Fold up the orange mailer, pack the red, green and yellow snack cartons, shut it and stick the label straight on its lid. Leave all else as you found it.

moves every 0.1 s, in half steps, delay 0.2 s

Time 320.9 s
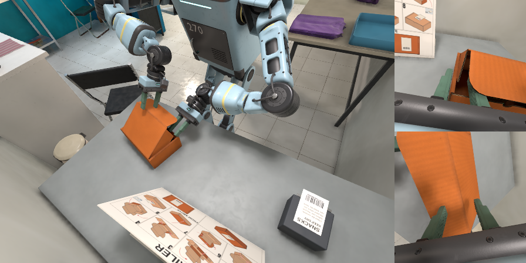C553 R437634382461584462440446442052e408557453 L461647358431532434431501573030e558605350

L468468430535492472500
L444460436542486476500
L439464442544486477500e448462490
L425482464542492473500
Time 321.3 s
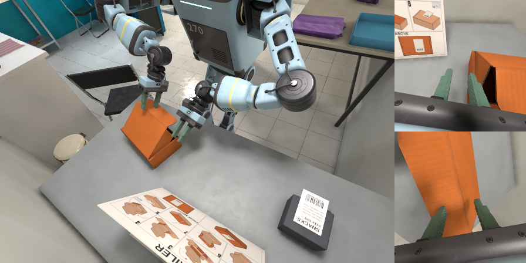C553 R437634382460584462440445442053e408558453 L463643345441554440433509574030e562591345

L412506492540496469500
L405520513536500468500
L406526520533502468500
L418526519528500471500
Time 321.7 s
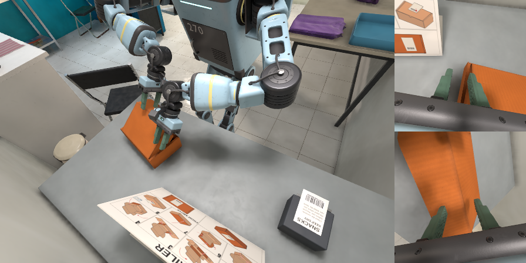C553 R437634382460584462440445442053e408558453 L447639337458580457429500570030e545585344

L432522515524500476500
L440518512520502480500
L447516510517502483500
L459514507512500486500
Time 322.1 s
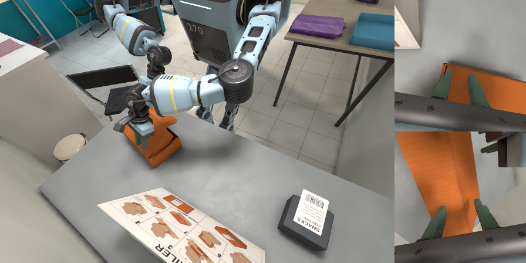C553 R437634382461584462439446442053e408558453 L429644341477595477430500571030e518585352

L468510504509498489500
L473508503508500491500
L472506502508500491500
L478506505507500492500
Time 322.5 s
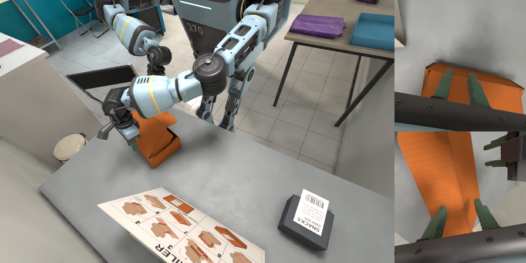C553 R437634382461584462439446442053e408558453 L420647343487598487431500572030e502585364

L489504504
hold
hold
hold
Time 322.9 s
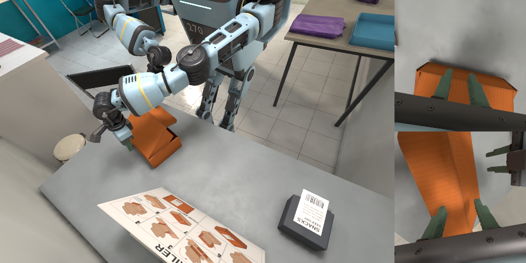C553 R437634382461584462439445442053e408558453 L415648345493599493431500573030e491584376

hold
L500522500500500500540
L502544501500500500540
L505556504500500500540
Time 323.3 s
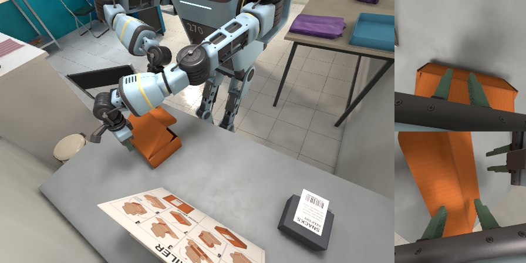C553 R437634382461584462439445442053e408558453 L415648344492599492431500572030e491584376

R500502500 L506550505500502500540
R501510498 L508536507500502500540
R501520496 L509520508500500500528
R500528494500502500500
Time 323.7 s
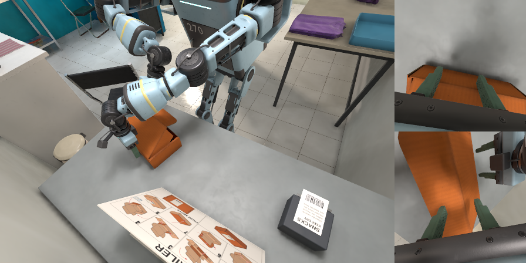C553 R437634382460584462439445442053e408558453 L416659345492599493431500573073e489589379

R495530493
R491532492
R488532490
R486530488
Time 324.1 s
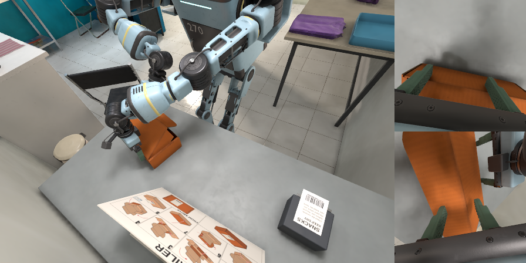C553 R437639381460584463439446442053e409561452 L417661346492599492431500573101e492591377

R485528487
R491532492
R496532499500500500500e505514494
R503528503507500492500
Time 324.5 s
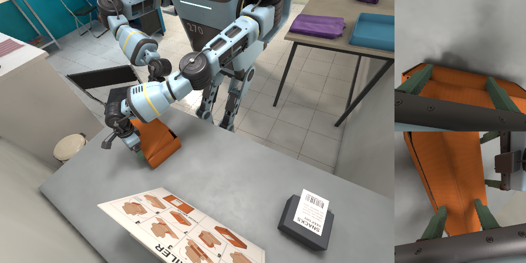C553 R435645379461584463439446442053e409566451 L417661346492599492431500573101e492591377

R503524505515500486497
R503516505518500482496
R502510504516500482500
R503506503510500488500
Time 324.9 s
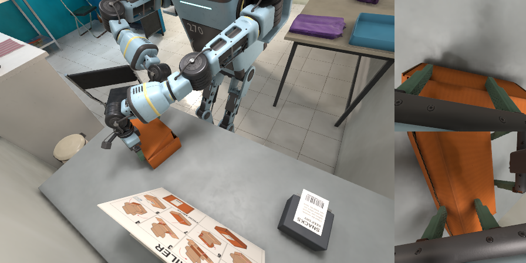C553 R435651379465588467436452440052e410568451 L417661346492599492431500572101e492591377

hold
hold
R502514504503500497516
R505526507507500495500
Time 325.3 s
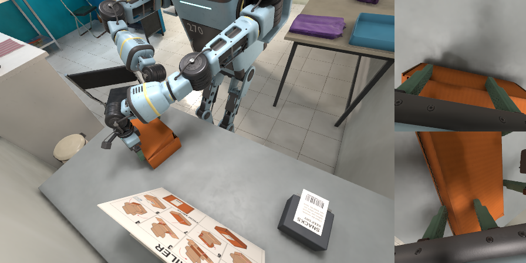C553 R436652380473592474433462436050e409570452 L417661346492599492431500573101e492591376

R509532511
R511532509503500497500
R511532509
R508526507
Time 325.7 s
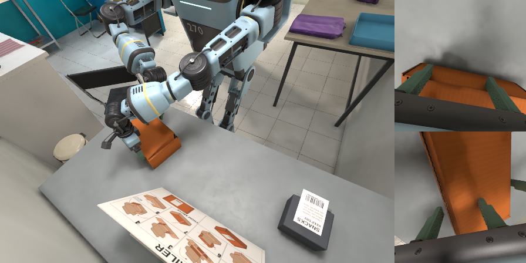C553 R436656381474594476432465436066e409572451 L417661346492599493431500573101e492591376

R506518505 L500500500
R503512503
R502508501
hold
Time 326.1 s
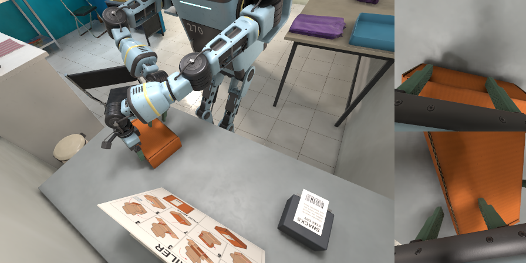C553 R438661382475594476432465436066e410576451 L417661346492599493431500573101e492591376

hold
R502482501e500480500 L495468493500500500460
R500460503 L494440489500500500460
R495448506 L509436484499500502460
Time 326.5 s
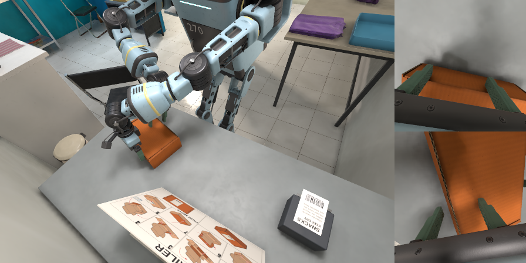C553 R438661382475594476432465436066e410576451 L417661346493599493431500573101e492591376

R491460516 L531460485499500502460e556482429
R491462516503500497500 L542462478499500502466e565482427
R487462521 L551466481499500502500e568484437
R482464530503500497500 L558468481e575486441
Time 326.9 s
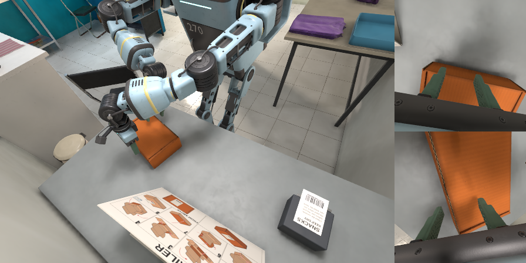C553 R437652385476594477432466435066e407570453 L420649342491599491431500573047e497586368

R482474530503500497500 L553476485499500502500e565490453
R491490516 L529490491
hold
R500502500
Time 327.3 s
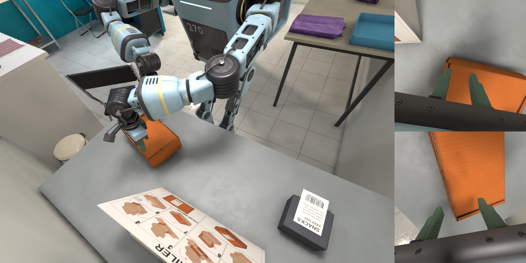C553 R434645390477595478431469435066e402564459 L431643339490599490431500573034e512583356

hold
L514500496500502500500
L542504488496508499500
L572508480493514499500
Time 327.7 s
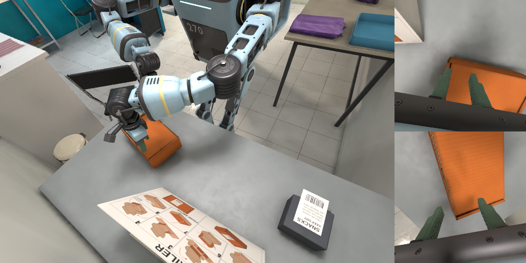C553 R433645390478595478431469435066e402564459 L431643339490599490431500573034e513582355

L593510475491520498500
L601510471491522495500
L606510472491522495500e603492470
L607510471490522497500e605488477
